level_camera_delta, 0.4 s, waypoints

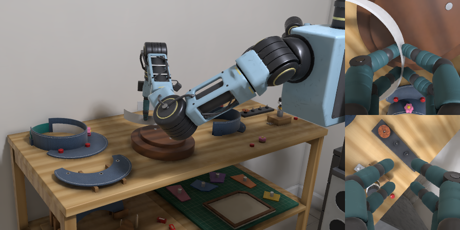R 415 389 1577, -20 93 32, 17 -29 94, 21, tips 19 -19 131, 19 19 131, -19 19 131, -19 -19 131. L -46 470 1260, -2 100 9, 2 9 -100, 0, tips 19 4 129, 19 -7 131, -19 -6 131, -19 5 130. Base. Camera 1365, 2 34 94, 100 -5 0

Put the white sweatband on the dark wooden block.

R500500500500500500499t500500500i500500500m500500500r500500500 L514507410501559500501t499477486i500540465m500539465r500463469 B500500500
